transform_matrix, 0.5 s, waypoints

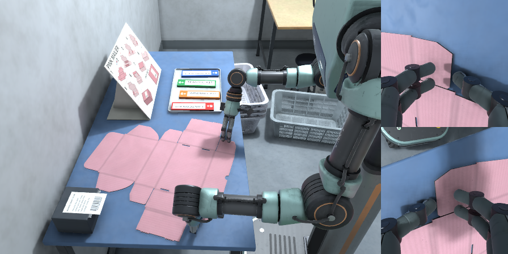R 345 -161 23, 7 44 -89, 13 88 45, 23, tips 0 -20 144, 12 20 147, -12 20 147. L 400 213 24, -6 -45 -89, 13 88 -45, 22, tips 0 19 144, 12 -20 146, -12 -20 146. Base. Camera 312 783 877, 14 -75 -65, -99 -17 -2
right matrix: -0.989 0.129 0.072 0.345 0.148 0.883 0.445 -0.161 -0.006 0.451 -0.893 0.023; gripper: 0.023; thumb: 0.000 -0.020 0.144; index: 0.012 0.020 0.147; middle: -0.012 0.020 0.147
left matrix: -0.989 0.132 -0.062 0.400 0.146 0.882 -0.448 0.213 -0.004 -0.452 -0.892 0.024; gripper: 0.022; thumb: 0.000 0.019 0.144; index: 0.012 -0.020 0.146; middle: -0.012 -0.020 0.146
base: 0.000 0.000 0.000

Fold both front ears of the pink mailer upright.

right matrix: -0.989 0.131 0.068 0.347 0.148 0.883 0.446 -0.147 -0.001 0.452 -0.892 0.023; gripper: 0.027; thumb: 0.000 -0.025 0.147
left matrix: -0.989 0.129 -0.065 0.398 0.145 0.882 -0.449 0.200 -0.001 -0.453 -0.891 0.023; gripper: 0.027; thumb: 0.000 0.024 0.146; index: 0.012 -0.021 0.146; middle: -0.012 -0.021 0.146
